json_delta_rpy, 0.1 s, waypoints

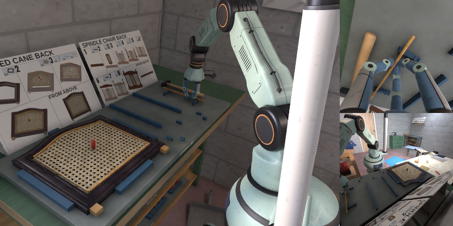R 394 -414 46, -1 0 -100, 4 100 0, 5, tips 0 -14 147, 8 5 147, -7 5 147. Base. Camera -36 680 586, 38 -79 -48, -87 -48 10

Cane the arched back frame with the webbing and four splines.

{"arm": {"position": {"x": -0.1, "y": 0.0, "z": -0.1}, "grip": 0.00, "thumb": {"thumb_x": 0.0, "thumb_y": 8.1, "thumb_z": -4.1}, "index": {"index_x": -9.4, "index_y": -5.7, "index_z": -5.6}, "middle": {"middle_x": 9.0, "middle_y": -6.0, "middle_z": -6.0}}, "base": {"forward": -0.1, "left": -0.3, "turn_left": 0.0}}
